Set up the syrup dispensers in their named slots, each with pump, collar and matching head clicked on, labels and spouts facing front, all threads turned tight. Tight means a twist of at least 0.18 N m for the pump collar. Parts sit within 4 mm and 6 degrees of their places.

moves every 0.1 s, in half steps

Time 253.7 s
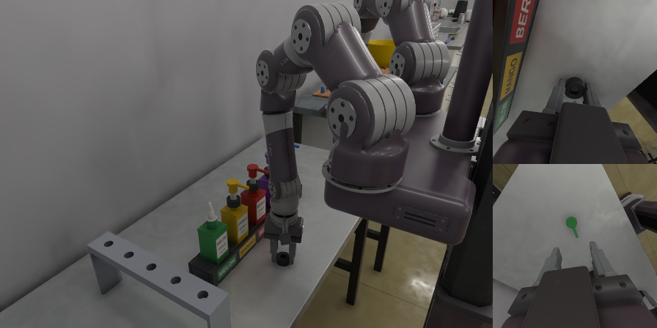C527 R586639552499600500540500408056e589514528 L519669438500600500597500474037e516541443

R540584523502542499500
R525578512502532499500
R512566504502522499500
R504544499
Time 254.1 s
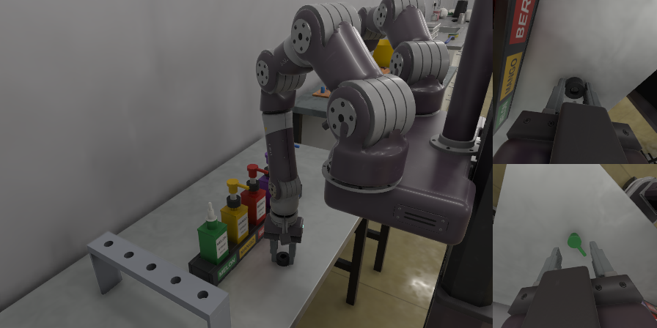C527 R590654555499600499520499402056e593530534 L519669438500600500597500474037e516541443

R502526499
R501510497502502499500
hold
hold
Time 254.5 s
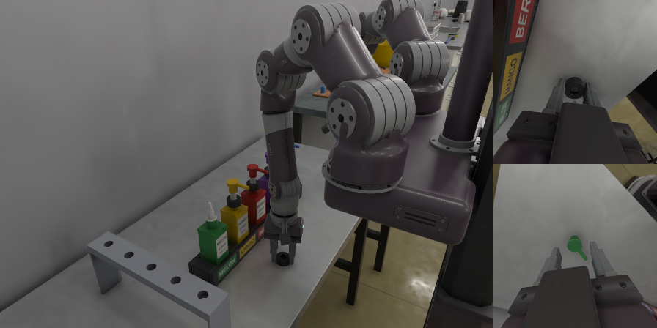C527 R590657555500600500519500402056e593533534 L519669438500600500597500474037e516541443

hold
Re500504493 L501478497
L501452497
L501422497
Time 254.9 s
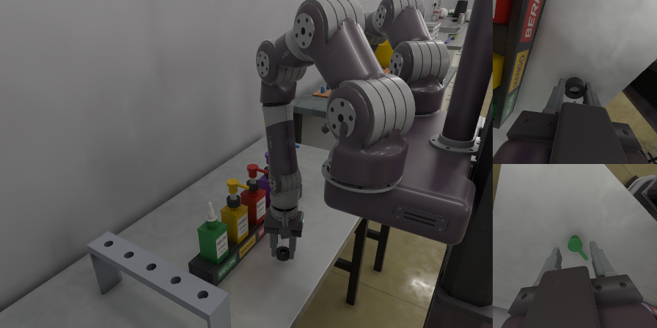C527 R590657555500600500519500402056e593533533 L519662438500600501597500474037e517536443

L501400497
L499384498
L499380496500500500500
L497384495
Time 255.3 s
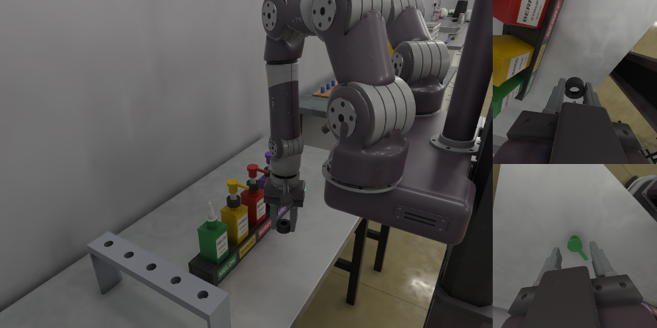C527 R590657555500600500519500402056e593533533 L519638439499600502597501475037e519513437

L492394496500496500500
L487414495500478500500
L482434495499458498500
L481450496499440498500
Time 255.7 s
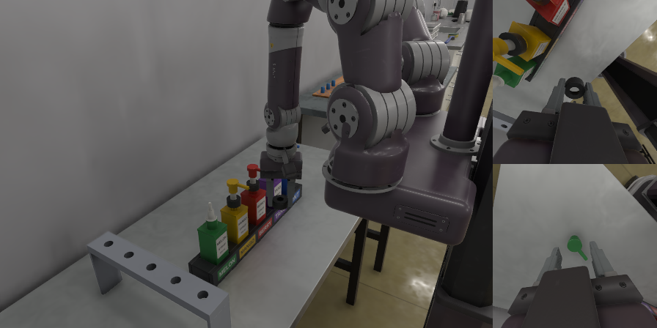C527 R590657555500600500519500402056e593533533 L515621438499600501600501495037e522496426

L482460495499430498500
L481466494500426500500
L479468495500426500500
L479472495500428500500
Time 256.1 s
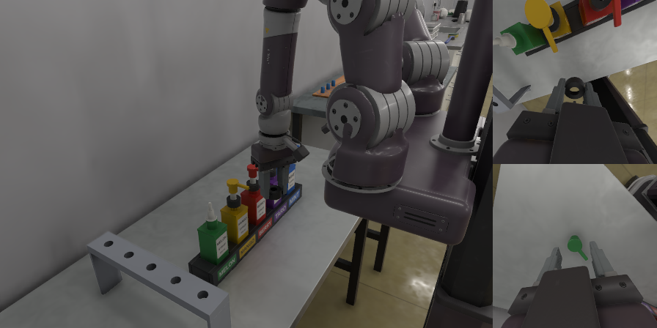C527 R590657555500600500519500402056e593533533 L511614438499600501588500547037e522489422

L479476495500430500500
L482482495500440500500
L485486496500452500500
L486488497500458500500
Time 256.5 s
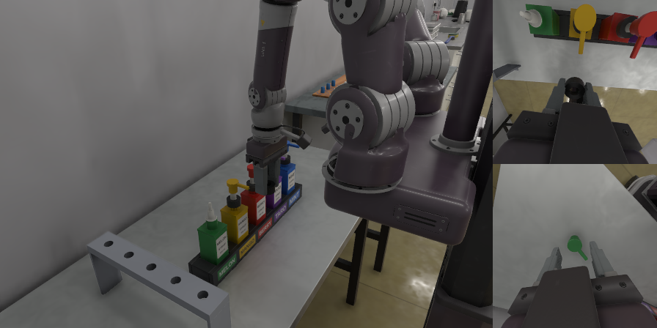C527 R590657555500600500519500402056e593533533 L507610437499600501562499579037e521486418

L485488496500454500500
L482486495500442500500
L477484494500432500500
L475484495500428500500
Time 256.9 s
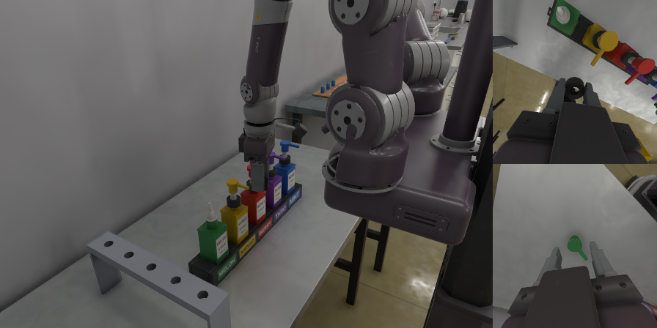C527 R590657555500600500519500402056e593533533 L503607437500600501522499598037e520485416

L474486494500426500500
L475488495501426502500
L475490495501426502500
L474490494500428500500
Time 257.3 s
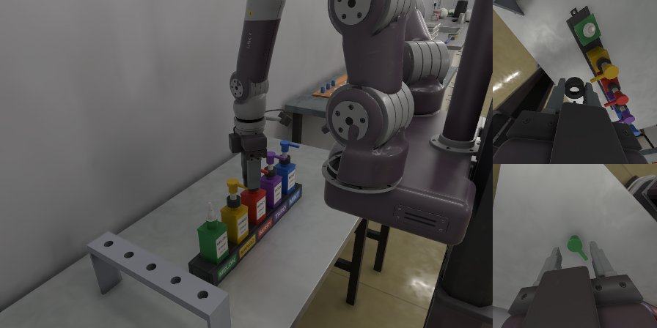C527 R590657555500600500519500402056e593533533 L498605437499600501475499597037e519484414

L473490492500428500500
L472490495500426500500
L471490496500426500500
L469492494500428500500
